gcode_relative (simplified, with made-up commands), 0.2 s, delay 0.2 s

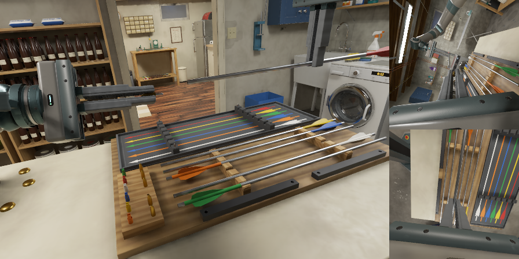R 502 -398 284, 0 0 -100, 98 -21 0, 8. L 585 -7 268, -24 -97 -7, -45 17 -88, 7. Base. Camera 202 128 373, 78 -47 -42, -54 -84 -7

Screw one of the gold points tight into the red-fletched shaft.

T1 G91 G1 X0.0 Y-0.4 Z-0.1 A0.0 B0.0 C0.0 S0.0
T2 G91 G1 X-0.9 Y-6.3 Z0.9 A0.2 B0.1 C0.2 S0.0
